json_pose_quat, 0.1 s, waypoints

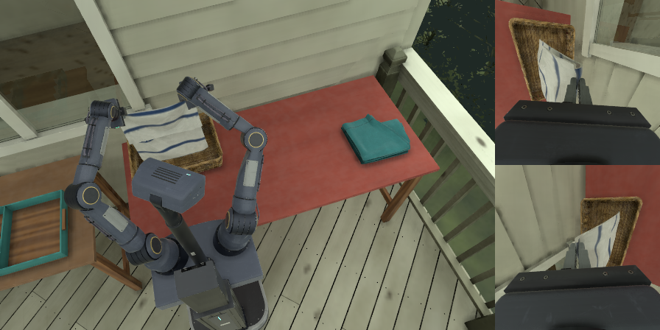R 592 -130 1328, 59 5 -81, -81 -7 -59, 4. L 591 168 1328, 59 -5 -81, 81 -1 59, 5. Base. Camera -474 -166 2403, 52 -9 -85, -27 -96 -7
{"right": {"position": [0.592, -0.130, 1.328], "rotation": [0.227, -0.700, 0.643, -0.211], "gripper": 0.004}, "left": {"position": [0.591, 0.168, 1.328], "rotation": [0.233, 0.680, 0.665, 0.202], "gripper": 0.005}, "base": [0.000, 0.000, 0.000]}

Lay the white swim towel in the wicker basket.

{"right": {"position": [0.587, -0.129, 1.307], "rotation": [0.224, -0.701, 0.645, -0.206], "gripper": 0.000}, "left": {"position": [0.586, 0.170, 1.307], "rotation": [0.231, 0.681, 0.666, 0.200], "gripper": 0.003}, "base": [0.000, 0.001, 0.000]}
